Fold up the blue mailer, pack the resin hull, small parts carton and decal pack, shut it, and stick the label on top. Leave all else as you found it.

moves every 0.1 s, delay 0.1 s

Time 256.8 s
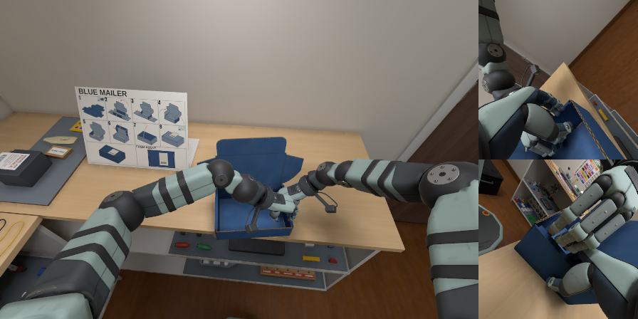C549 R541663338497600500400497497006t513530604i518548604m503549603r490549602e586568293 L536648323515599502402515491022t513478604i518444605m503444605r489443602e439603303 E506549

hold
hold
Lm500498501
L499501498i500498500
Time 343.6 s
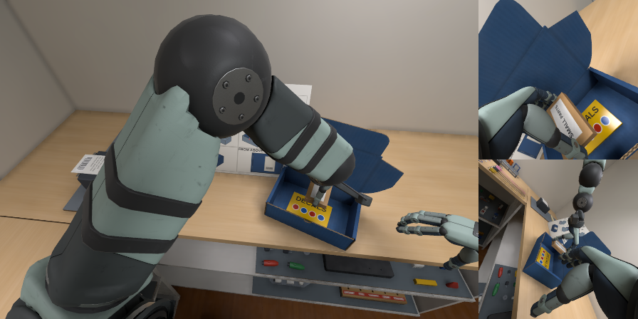C547 R592604288481597518430474566081t512490603i518589604m503589606r489590602e618545197 L555614331500600500453500412081t513514602i518413605m504416605r490416603e495518288 E528547

hold
hold
L499500500
L498500501
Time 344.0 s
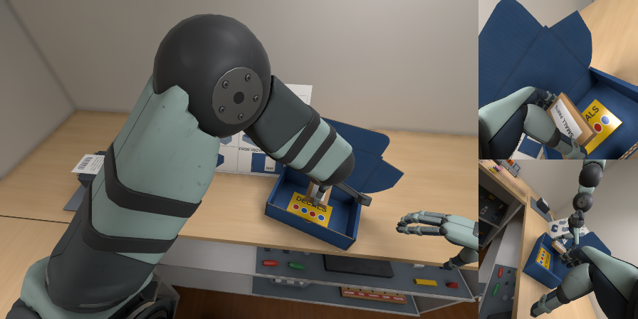C547 R592604288481597518430474566081t512490603i518589604m503589606r489590602e619545197 L555614331500600500453501412081t513514602i518413605m504416605r490416603e496518288 E528547

hold
hold
hold
L499512500
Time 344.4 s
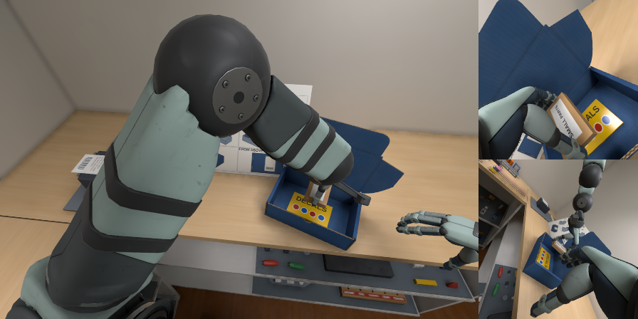C547 R592604288481597518430474566081t512490603i518589604m503589606r489590602e619545197 L555614331500600500453501412081t513514602i518413605m504416605r490416603e496518288 E528547

L499525500e507518518
L499534500e509524522
L498535501e509526522
L498535500e509527520
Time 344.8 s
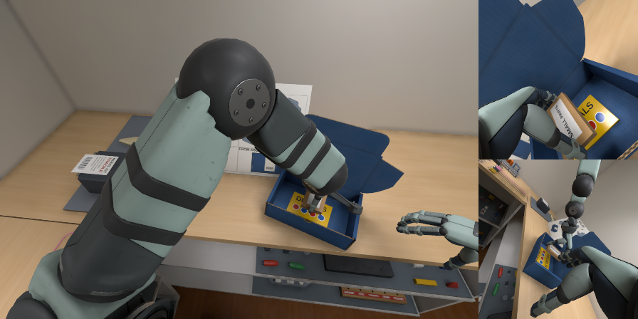C547 R592604288481597518430474566081t512490603i518589604m503589606r489590602e619545197 L555625332500600500453500412081t513514602i518413605m504416605r490416603e498524293 E528547

L498531498500500500500e509526516
L498524499e507520511
L499515499e504515509
L499507500
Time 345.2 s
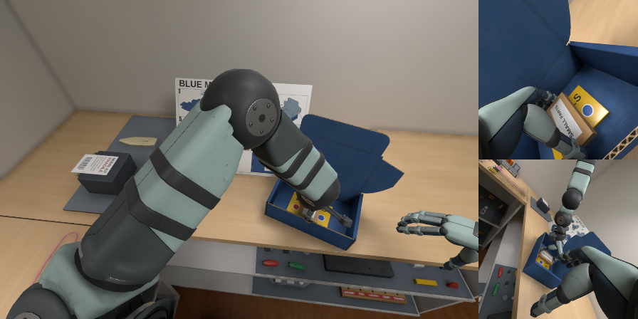C547 R592604288481597518430474566081t512490603i518589604m503589606r489590602e618545197 L555637332500600500453500412081t513514602i518413605m504416605r490416603e501534300 E528547

hold
hold
hold
Lt499495501i499505501m500505500r501502500
Lt500498500i500502500m500502500r500501500
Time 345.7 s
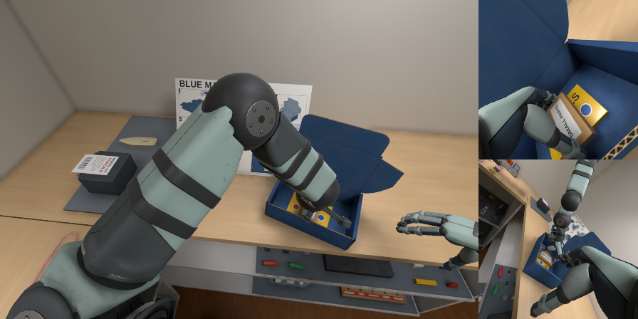C547 R592604288481597518430474566081t512490603i518589604m503589606r489590602e619545197 L555638332500600500453500412081t513514602i518413605m504416605r490416603e501535302 E528547

Lt500501500i500499500m500499500r500499500
hold
Lt500500499m500498500r500498500
Lt500499500i500498500r500498500
Lt500501498i500496498m500497500r500497500
Lt500504497i500490495m500492498r500491497
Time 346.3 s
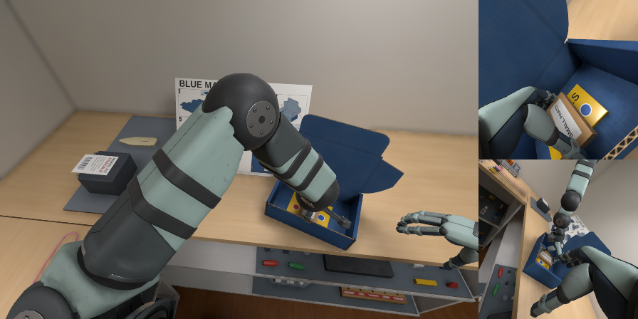C547 R592604288481597518430474566081t512490603i518589604m503589606r489590602e619545197 L555638332500600500453500412081t513518600i518412605m504414605r490414603e501535302 E528547

Lt500507496i500492495m500489496r500490496
Lt500503498i500495497r500492496
Lt499500500
Lt500498501
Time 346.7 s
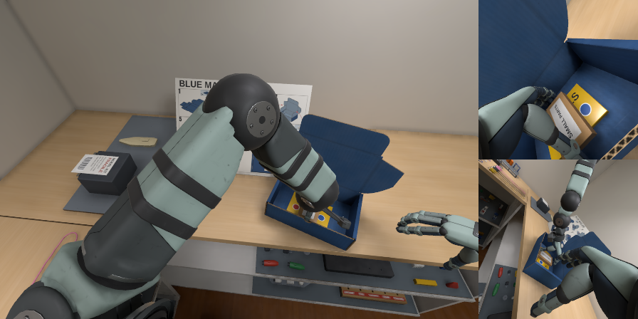C547 R592604288481597518430474566081t512490603i518589604m503589606r489590602e619545197 L555639332500600500453500412081t513523597i518404600m503404602r490404599e501535301 E528547

Lt502497501
Lt502497501r500499500
Lt500498501
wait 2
L499478499
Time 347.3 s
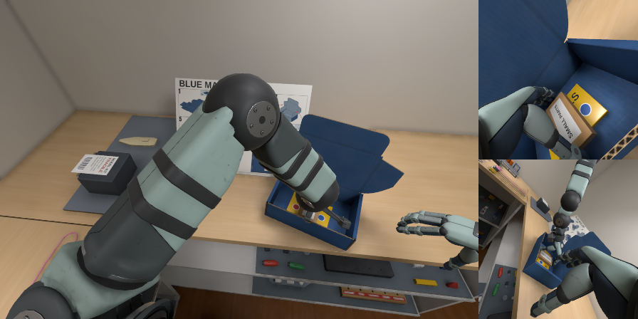C547 R592604288481597518430474566081t512490603i518589604m503589606r489590602e619545197 L555639332500600500453500412081t513518599i518403600m503403601r490402598e501535301 E528547

L498457499
L498446498
L496449499
L486458503
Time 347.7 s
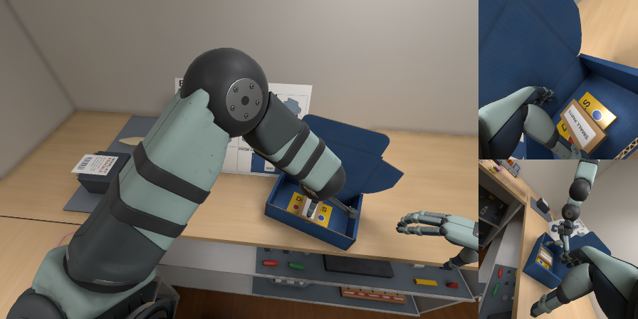C547 R592604288481597518430474566081t512490603i518589604m503589606r489590602e618545197 L555624331500600500453500412081t513518599i518403600m503403601r490402598e496526298 E528547

L474468509499501500500
L461479515499502500500
L451487519500503500500
L446491521500503500500
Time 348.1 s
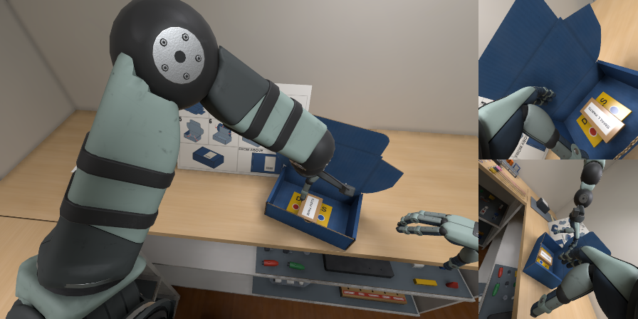C547 R592604288481597518430474566081t512490603i518589604m503589606r489590602e618545197 L545610335500600500452500412081t513518599i518403600m503402601r490402598e482516297 E528547

L446491520500502500500
L447491519500502500500
L447491519500503500500
L446492518e445504503
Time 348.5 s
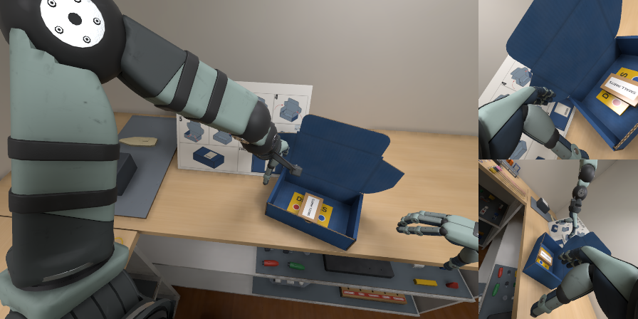C547 R593604288481597518430474566081t512490603i518589604m503589606r489590602e619545197 L523606344500600500449500414081t513518599i518403600m503403601r490402598e461512300 E528547

L444492516500502500500
L444493513
L447494510
L457496506
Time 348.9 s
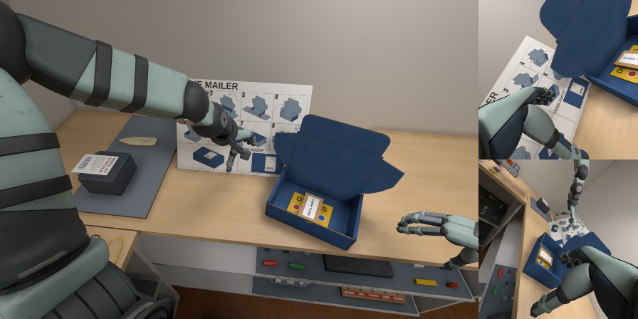C547 R593604288481597518430474566081t512490603i518589604m503589606r489590602e619545197 L500603351500600501446500416081t513518599i518403600m503403601r490402598e438514298 E528547

L469498503500500500500
L475498502
L476498502e465523500
L473498502e447552510
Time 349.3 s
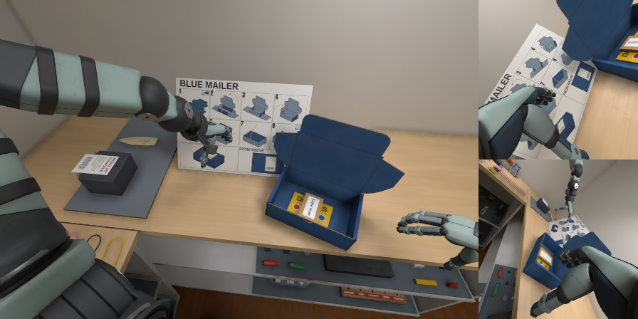C547 R593604288481597518430474566081t512490603i518589604m503589606r489590602e619545197 L485602353500600500446500416081t513518599i518403600m503403601r490402598e424517294 E528547

L468498504500499500500e444569512
L465498506500498500500e458567508
L463499507500497500500e470561503
L456499509500496501500e477558499
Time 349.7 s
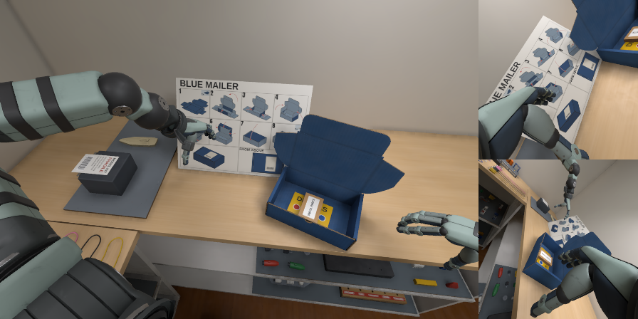C547 R593604288481597518430474566081t512490603i518589604m503589606r489590602e620545197 L473601355501600500447501415081t513518599i518403600m503402601r490402598e403542297 E528547

L449499513500495501500e484553497
L445501517500493501500e490543497
L445503520500492501500
L446503522500491501500
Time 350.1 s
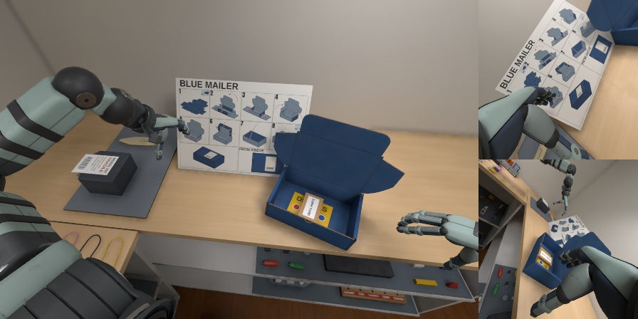C547 R593604288481597518430474566081t512490603i518589604m503589606r489590602e619545197 L453601361501600500453501412081t513518599i518403600m503402601r490402598e395566296 E528547

L448502524500490501500
L452503525500490501500
L456506527501491501500
L462509530501491501500
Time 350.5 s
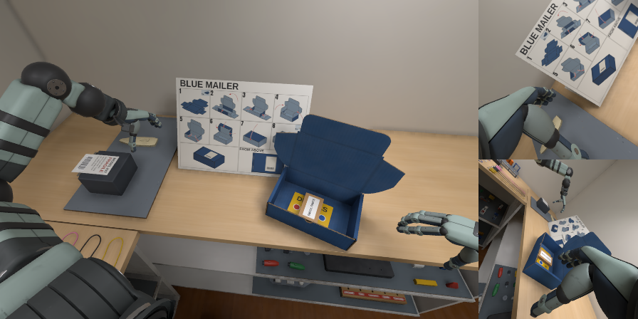C547 R593604288481597518430474566081t512490603i518589604m503589606r489590602e619545197 L431603371501600499465500406081t513518599i518403600m503402601r490402598e394572295 E528547

L468511532501491501500
L473513534501491501500e510480514
L478515536501492501500e516480519
L481517538500492501500
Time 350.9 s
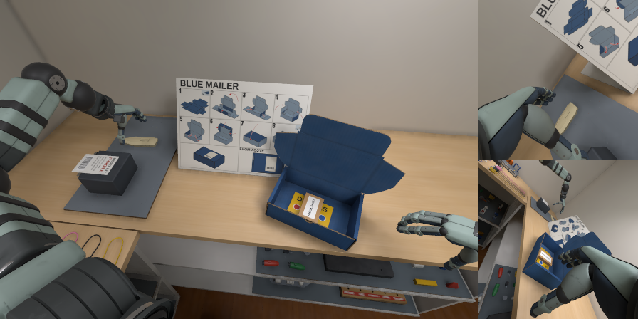C547 R593604288481597518430474566081t512490603i518589604m503589606r489590602e620545197 L417608385501600500477500403081t513518599i518403600m503402601r490402598e396565298 E528547

L481516538501492501500
L481516538501492501500
L484514533501493500500
L492507520501496500500
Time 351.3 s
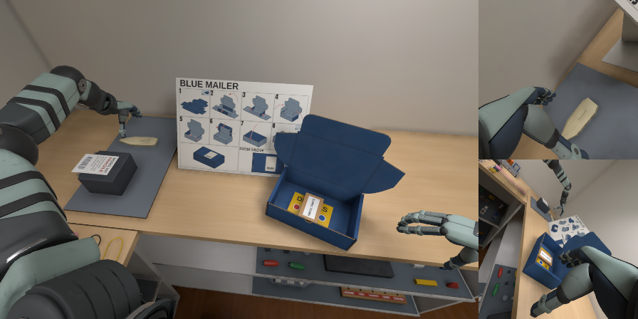C547 R593604288481597518430474566081t512490603i518589604m503589606r489590602e619545197 L408616401500600499489499401081t513518599i518403600m503403601r490402598e408558310 E528547

hold
L501498499
hold
L501503499t500498501i500502502m500503502r500504502
